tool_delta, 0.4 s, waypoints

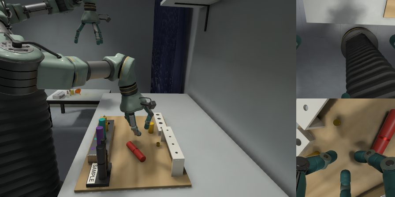R -17 326 592, 25 96 10, -90 27 -33, 32, tips 0 -24 147, 20 12 146, -21 12 147. L -301 39 1012, 0 100 0, 61 0 -79, 142, tips 0 82 147, 71 -41 147, -71 -41 147. Base. Camera 400, 1 33 94, 100 -4 0

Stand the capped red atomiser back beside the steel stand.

R583538505468498476514t500493500i506504500m494504500 L500500500 B500500500
